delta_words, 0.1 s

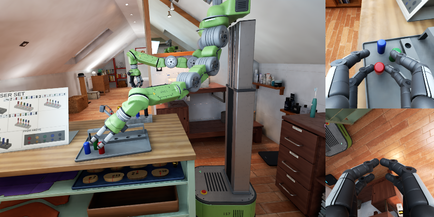R -231 194 1512, 2 99 11, -91 -3 42, 0, tips 18 -8 146, 18 8 147, -18 20 147, -18 -20 147. L -291 308 704, -74 67 2, 3 0 100, 40, tips 18 28 147, 18 -28 147, -18 -18 148, -18 17 148. Base. Camera 369, -2 25 97, 100 7 0

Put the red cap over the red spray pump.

R right 0t500500500i500500500m500500501r500500500 L up 19 away 1 open 1t500501500i500499500m500509497r500491497 B500500500
